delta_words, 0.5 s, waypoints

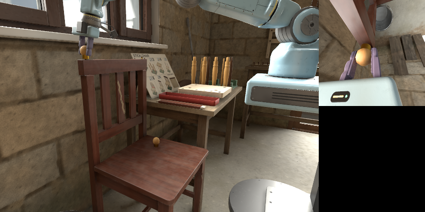R -256 -9 710, -16 98 -6, 81 10 -57, 32. Camera 892, 0 25 97, 100 -1 0

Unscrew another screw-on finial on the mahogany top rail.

R away 16 tipaway 15 ccw 57 tipleft 1 close 9
